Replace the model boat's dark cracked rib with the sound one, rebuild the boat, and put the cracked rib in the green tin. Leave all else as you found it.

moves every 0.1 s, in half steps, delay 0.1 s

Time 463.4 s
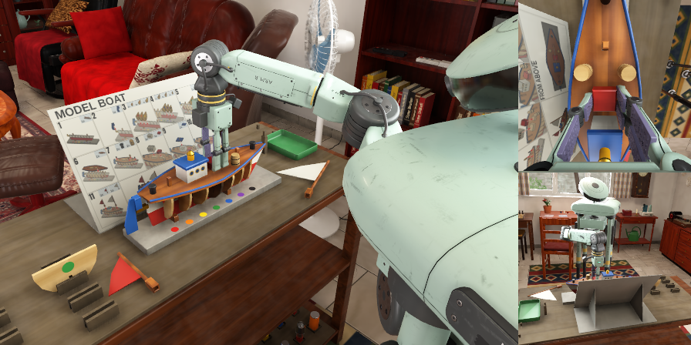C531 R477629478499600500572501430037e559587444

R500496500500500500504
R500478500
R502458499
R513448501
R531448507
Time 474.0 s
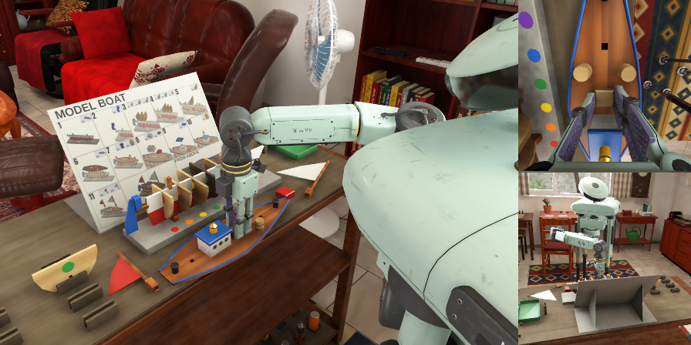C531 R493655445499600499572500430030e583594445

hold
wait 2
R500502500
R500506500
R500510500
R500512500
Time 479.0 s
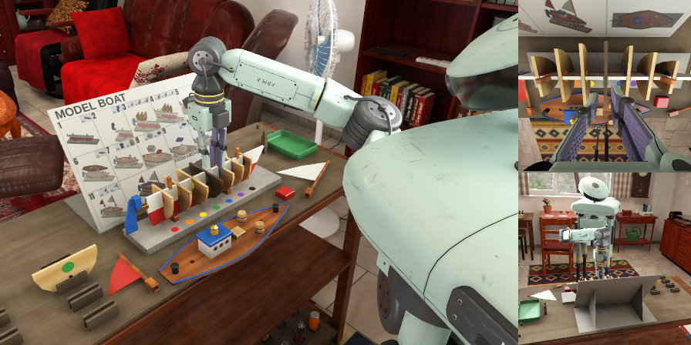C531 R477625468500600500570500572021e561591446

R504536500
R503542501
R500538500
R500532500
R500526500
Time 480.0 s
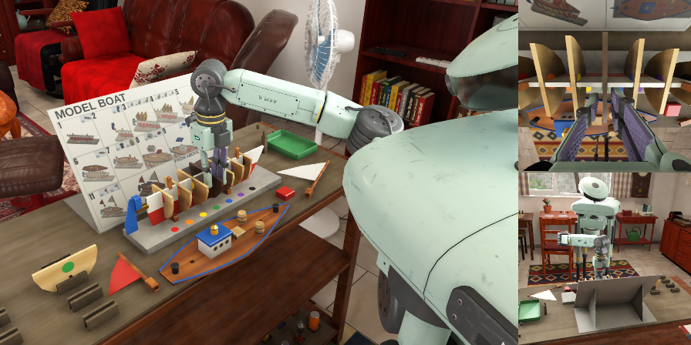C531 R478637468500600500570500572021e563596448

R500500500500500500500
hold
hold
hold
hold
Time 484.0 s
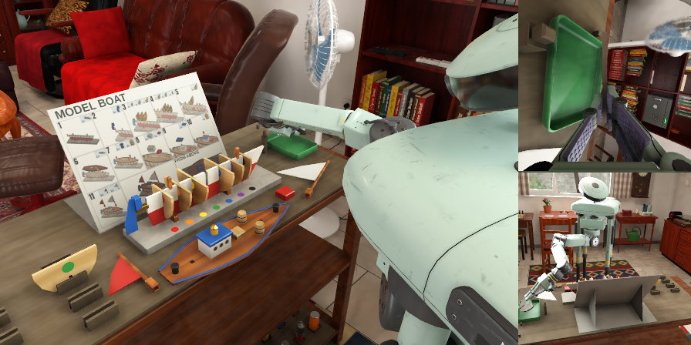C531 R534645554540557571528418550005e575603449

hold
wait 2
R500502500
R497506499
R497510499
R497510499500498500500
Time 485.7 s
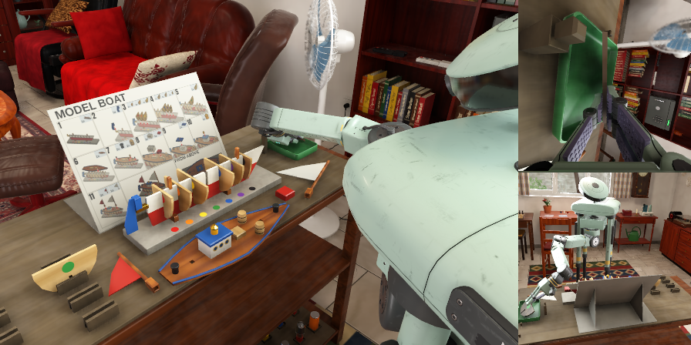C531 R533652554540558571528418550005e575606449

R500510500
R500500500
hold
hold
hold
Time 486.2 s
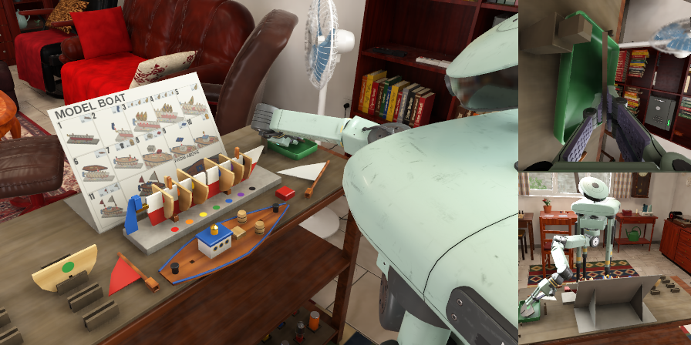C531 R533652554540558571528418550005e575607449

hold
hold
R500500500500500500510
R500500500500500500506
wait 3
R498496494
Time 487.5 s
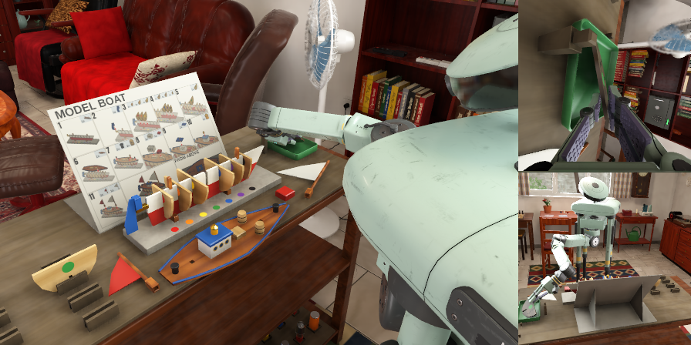C531 R531649550539558572528418550012e576604449

R496446489
R499422487497498499500
R504406473493492499500
R508408449488486498500
R507418431484482498500e555460476
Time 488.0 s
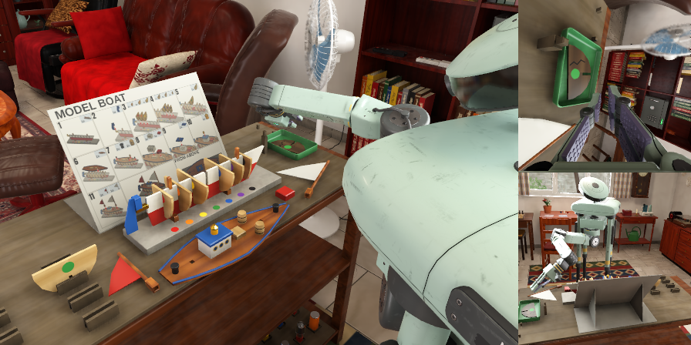C531 R531630544537560571525420554012e578595446

R499428418481480497500e554474478
R486442413480480497500e539474480
R467456408480480497500
R447478407481480497500
R431494409481480497500
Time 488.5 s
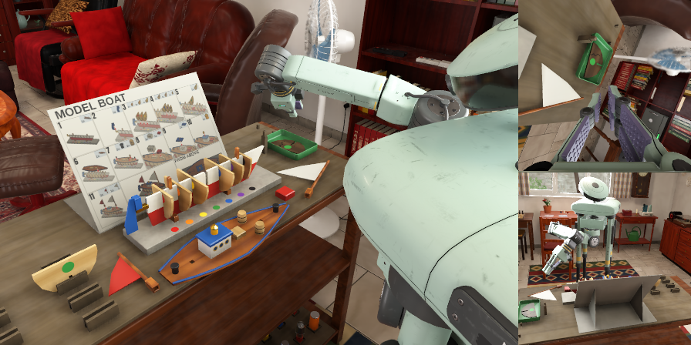C531 R526614522525570567512429570012e590585440

R426502413481482497500
R425502416481482497500
R424502412482482499500
R424502412484482498500
R426502413484482498500e456500509
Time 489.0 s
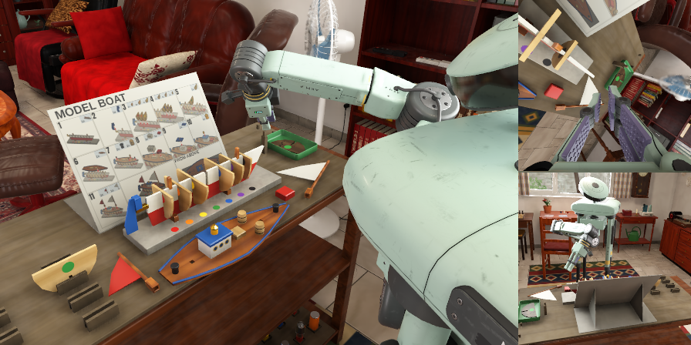C531 R505614496515580558496441581012e582581440

R424502412482482499500
R425504416482482499500
R423502415481482497500
R421504417481480497500
R418504419482480499500
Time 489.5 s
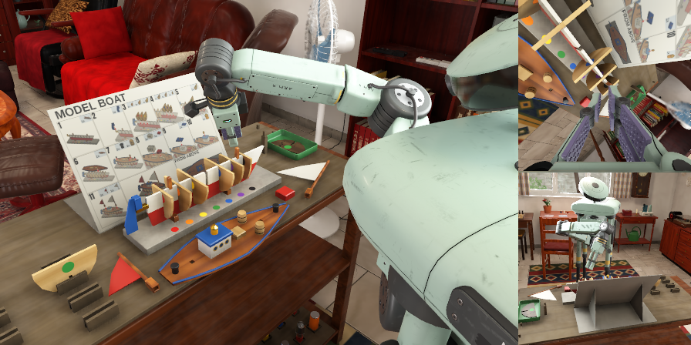C531 R484614473508588547479455587012e567580441

R417506423482480499500
R416506426481480497500
R414506425481478497500
R414504425482478499500
R414504425482480499500
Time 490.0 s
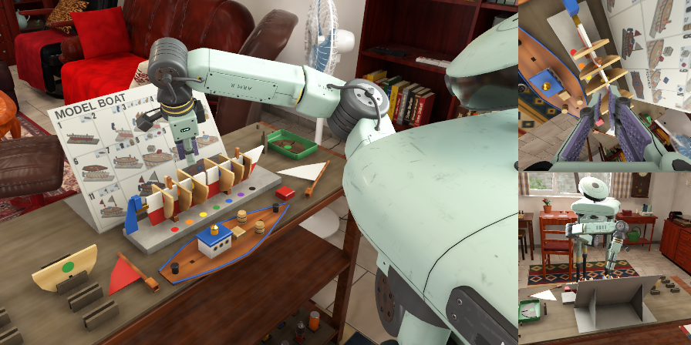C531 R461615452503594533461471587012e547581440

R417506428482480499500
R417508428482478499500
R416510426482478499500
R418516425482480499500
R420524424482480499508
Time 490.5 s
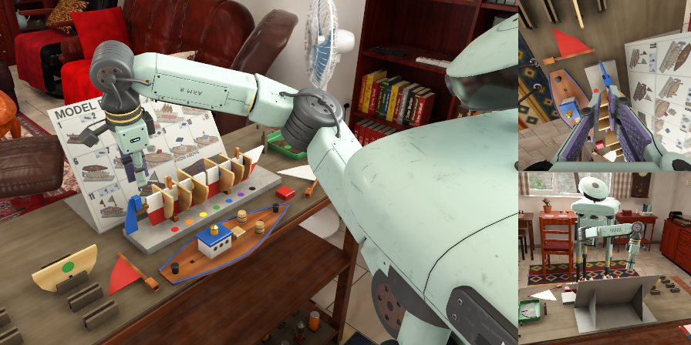C531 R441617434501598518446485583012e528584434

R423532426485480500500
R424540425485480500500
R433544430485482500500
R440546438485484500500
R459546456489488500500
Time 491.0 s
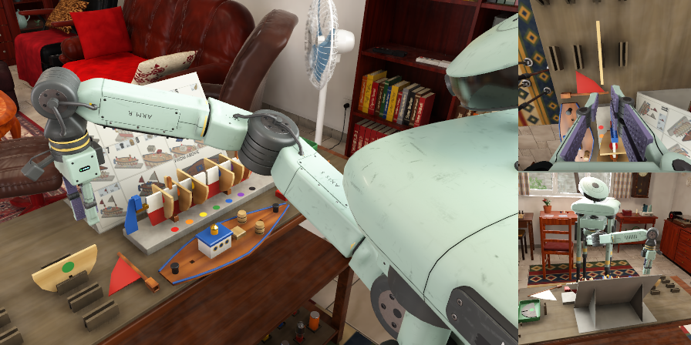C531 R421627414501600503432498573020e508591424

R478546479
R493532494
hold
hold
R500500500
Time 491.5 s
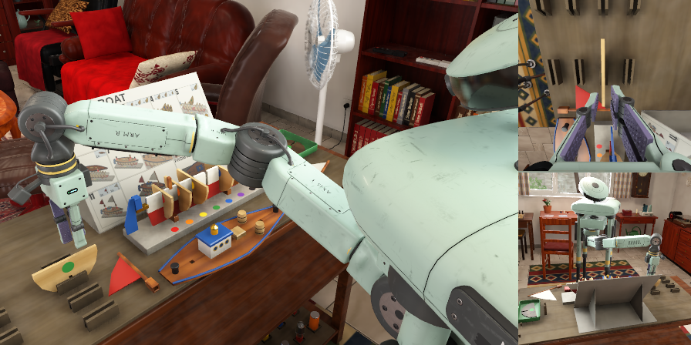C531 R417635410501600500429501570020e503596422

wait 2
R500502500
R502516499
R503534497
R501540497498498501500
R502536499
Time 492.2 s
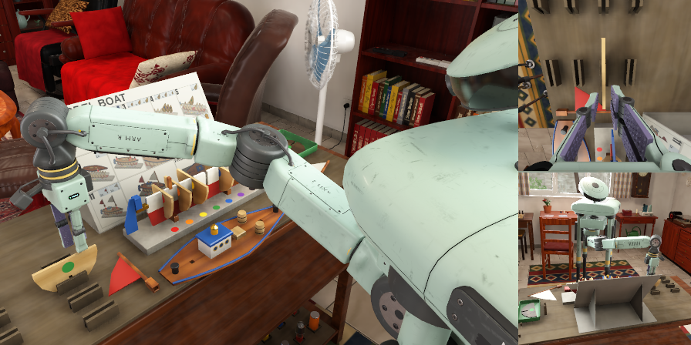C531 R417640409500600500429500570020e504599424

R502532499
R500526500
R500516500
R500504500500500500480
hold
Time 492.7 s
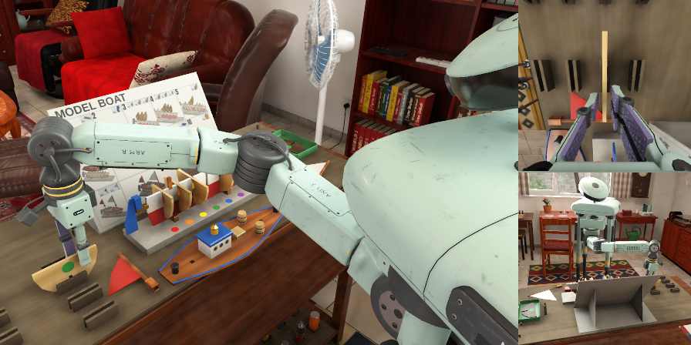C531 R417647409500600499428501570020e505602425

hold
hold
hold
hold
hold
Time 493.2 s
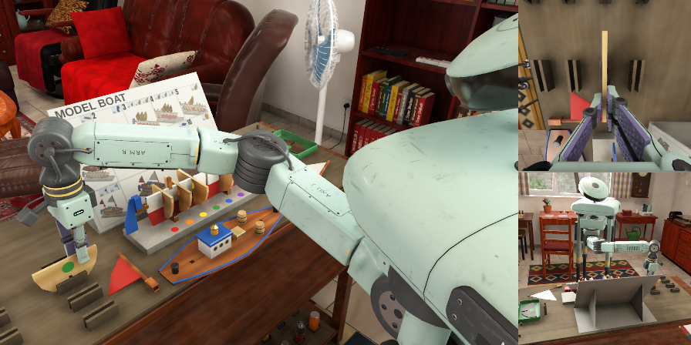C531 R417647409500600499428501570006e505602425

hold
R500498500
R500480500
R500458500
R503436501501502502500
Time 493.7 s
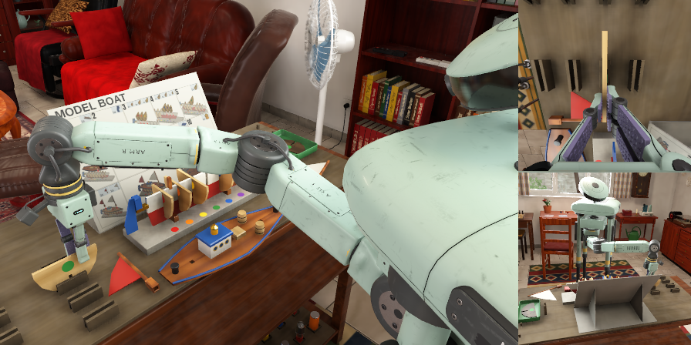C531 R417644409500600499428501570005e505599424

R506424504500506500500
R519418516500516500500
R533420528500528500500
R548432543502542499500
R558438554499552498500
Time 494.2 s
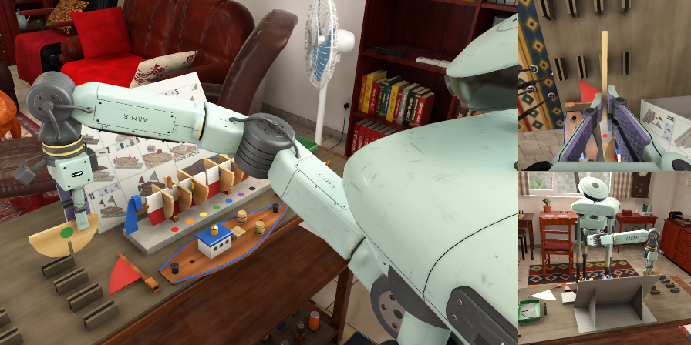C531 R422624414499600500440500580005e510589425

R565444560499556498500
R568450563499556498500
R567462564500554500500
R569472569500554500500
R575482573499554498500
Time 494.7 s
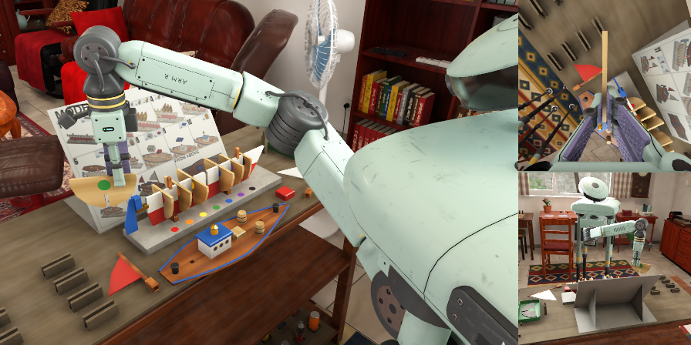C531 R438611428499600500482500598005e523583431

R575490573499552498500
R573494574500550500500
R574496576500550500500
R573498574499550498500
R573498574499550498500
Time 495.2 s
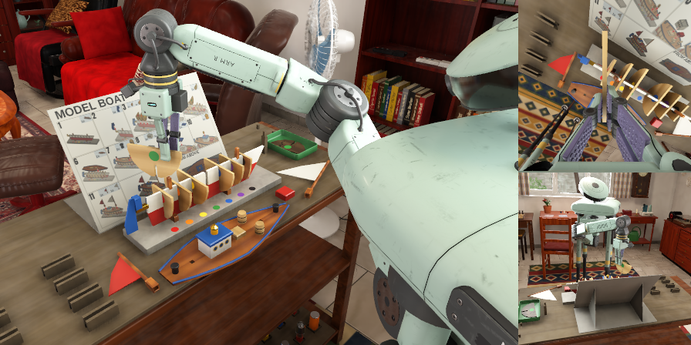C531 R458608449499600500531500595005e542580438

R572498572500548500500
R566502566502544499500
R548520550502534499500e539516512
R530538531500520500500e529522514
R512544514499508498500e519520510
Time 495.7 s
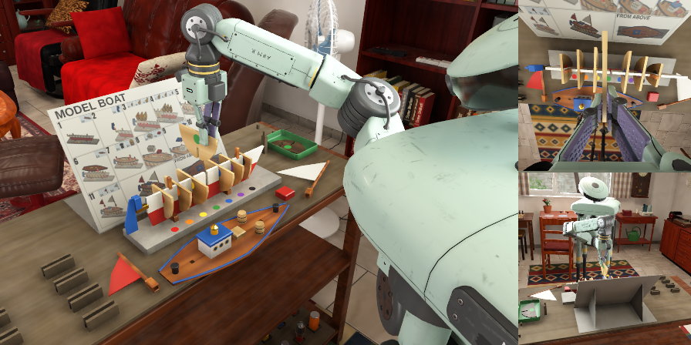C531 R476610466499600500567500574005e557581441

R504536505
R499522498
hold
hold
hold
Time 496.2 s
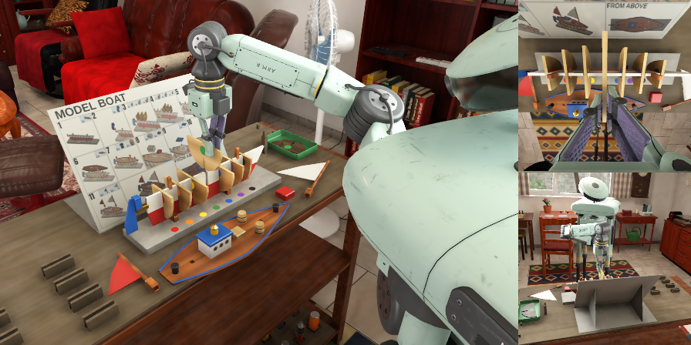C531 R478617468500600500570500572005e560584443

R500500500
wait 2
R500502500
R500506500
R502510499
R502512499
R500512500
R500510500
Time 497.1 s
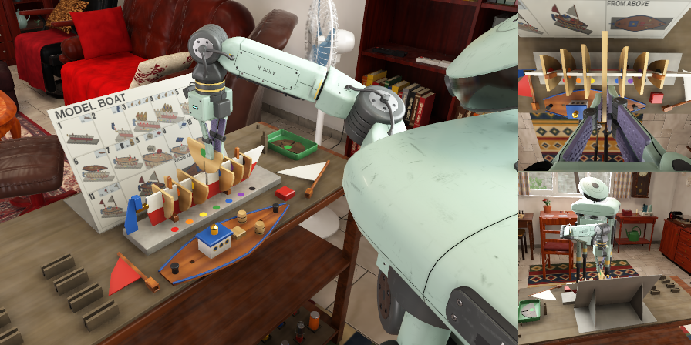C531 R478620468500600500570500572005e561585444

R500510500
R500510500
R500512500
R500512500
R500510500
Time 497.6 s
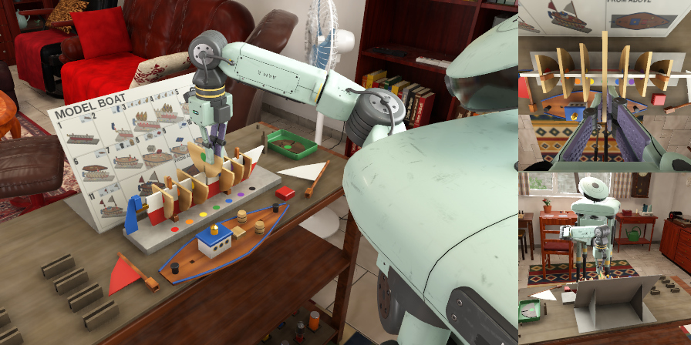C531 R478622468500600500570500572005e561587444

R500510500
R500510500
R500510500
R500510500
R500512500
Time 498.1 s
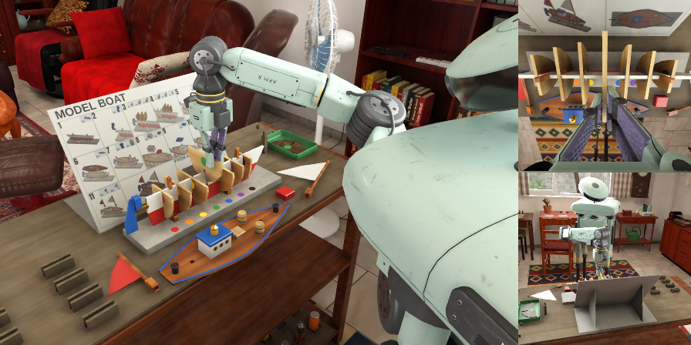C531 R478625468500600500570500572005e562588445

R500512500
R500512500
R500510500
R500510500
R500510500
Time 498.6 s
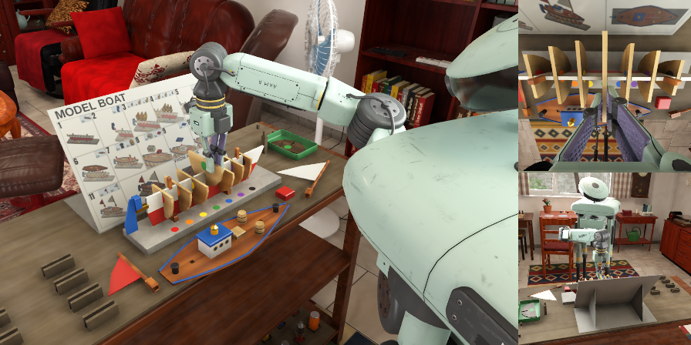C531 R478628468500600500570500572005e562589445

R500512500
R500512500
R500510500
R500510500
R500510500
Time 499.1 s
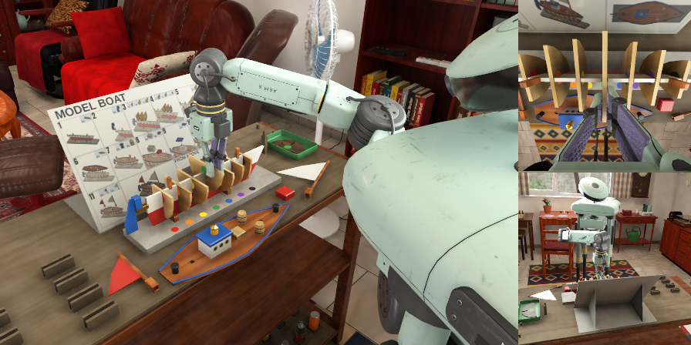C531 R478632468500600500570500572005e563591446

R500510500
R500510500
R500512500
R500512500
R500512500
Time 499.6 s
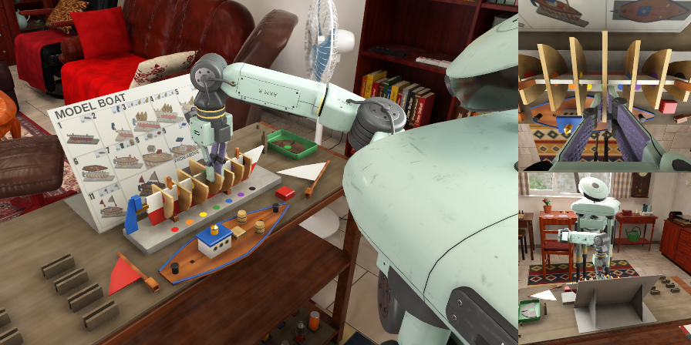C531 R478634468500600500570500572005e563592446

R500510500
R500510500
R500510500
R500508500
hold
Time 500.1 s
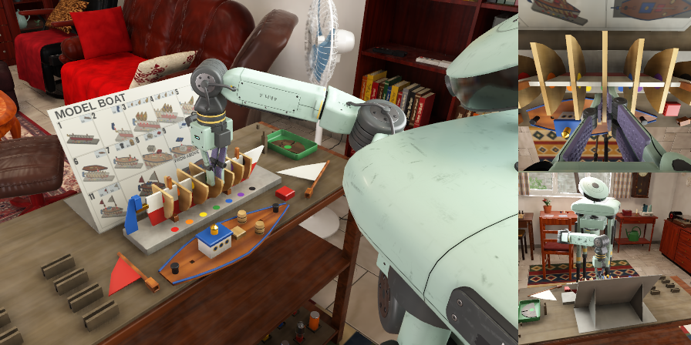C531 R478637468500600500570500572005e564593446

hold
R500502500500500500500
hold
hold
hold
R500500500
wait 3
R500500500500500500510
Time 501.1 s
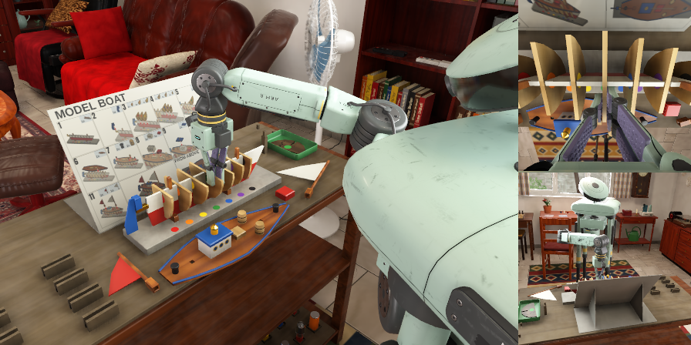C531 R478637468499600500570500572005e564593446

hold
hold
hold
R500496500
R500482500
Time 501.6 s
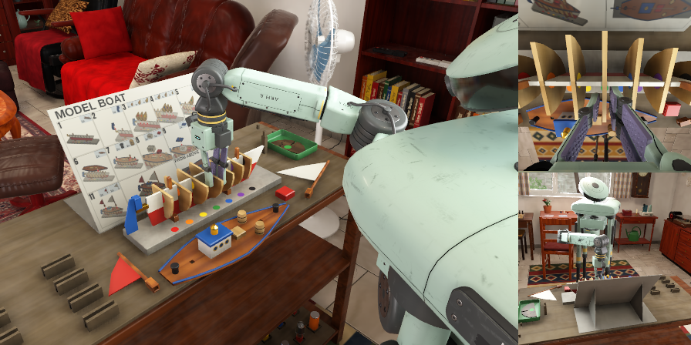C531 R478637468499600500570500572016e564593446

R500464500497502499500
R502446495497510499500
R508444488500520500528
R515464479500534500500
R519488473500548500500
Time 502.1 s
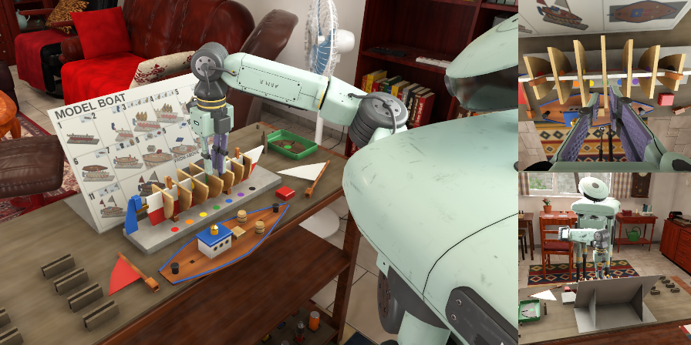C531 R479625466499600500577501564018e565587444

R520498468500554500500
R523500467500556500500
R523500465500556500500
R521502466497556499500
R521502468497558499500e527502498
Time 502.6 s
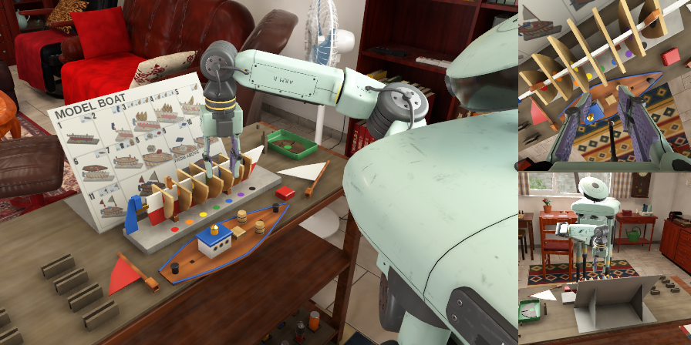C531 R485625457499600501598501518044e573581441

R521502468498558501500e525512503
R523502467500558500500e526498496
R523502465500556500500e527490491
R521508468497556499500e522508500
R516522474497556499500e519514503
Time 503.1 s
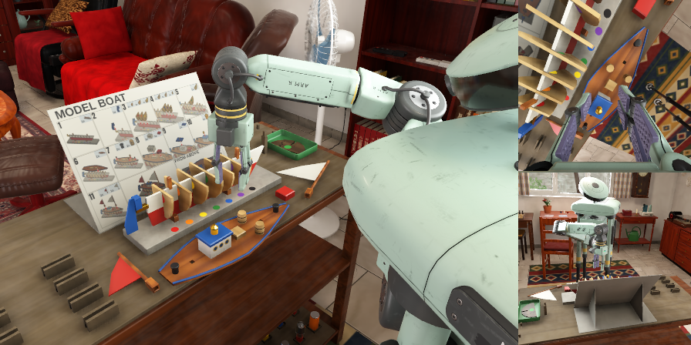C531 R490625449499600501595501470044e579581440

R510550483498554501500e518512501
R506570493500546500500e513532512
R504580499500534500500e506556521
R500578500498520501500e503550518
R499562498e502532510
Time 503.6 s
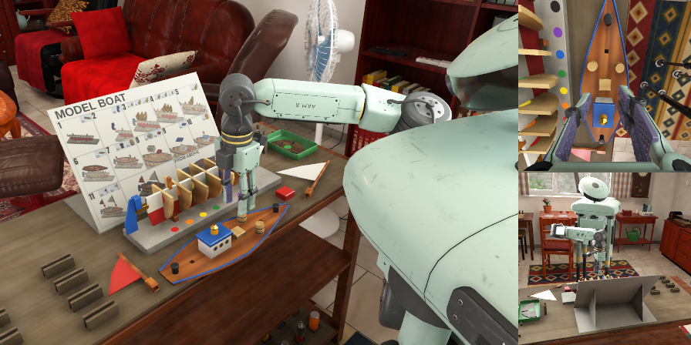C531 R493639445499600500574501432044e583589443

R499542498e500518506
R500522500e499508503
Re500502500
hold
hold
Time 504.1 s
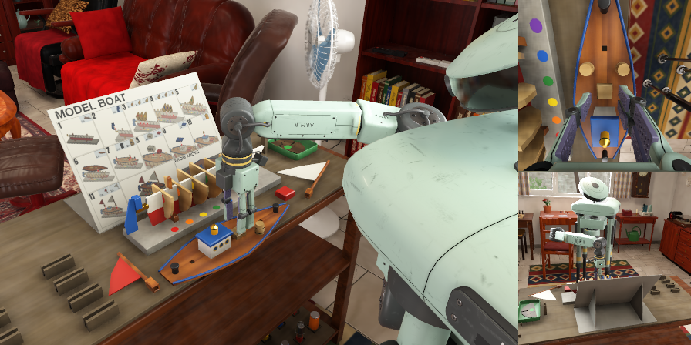C531 R493649445499600500571500430044e584594445

hold
R500502500
R500510500
R500520500501500497500
R500526500
R498526501
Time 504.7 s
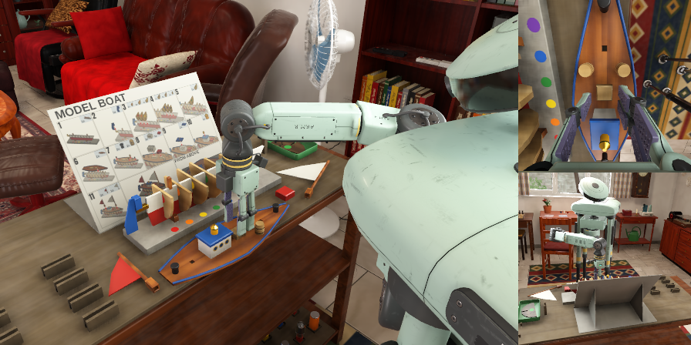C531 R493652445500600500571500430044e583595445

R500522500
R500518500
R500510500
R500504500
hold
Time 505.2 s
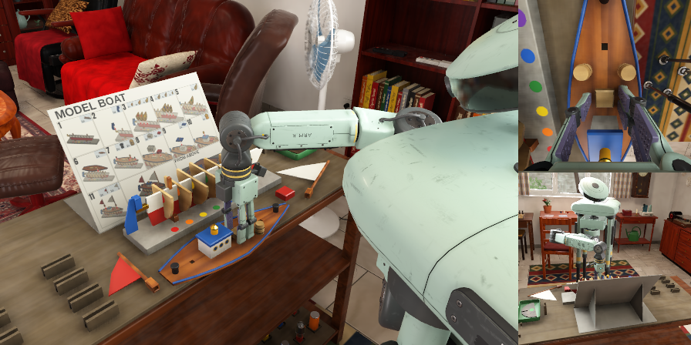C531 R493657445500600500571500430044e583597446

R500500500500498500460
R500500500500498500460
R500500500500500500460
R500500500500502500461
hold
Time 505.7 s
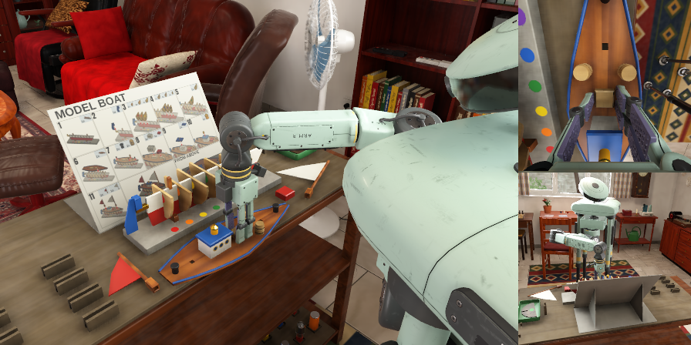C531 R493657445500600500572500430030e583597446

R500500500500500500500
hold
hold
R500490500
R500476500
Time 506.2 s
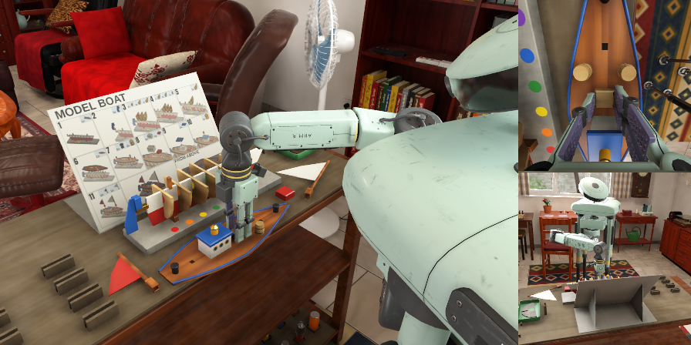C531 R493657445500600500571500430030e583596445

R500454500
R500432500
R500418500e496470491
R500412500
R500410500
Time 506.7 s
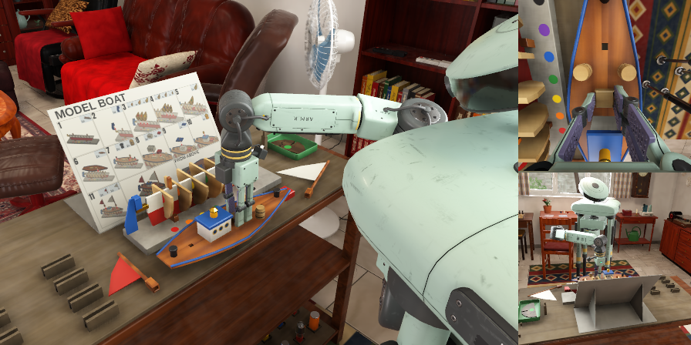C531 R493641445500600500572500430029e582589443

R500408500
R496418506
R490432519
R483454537
R473474556
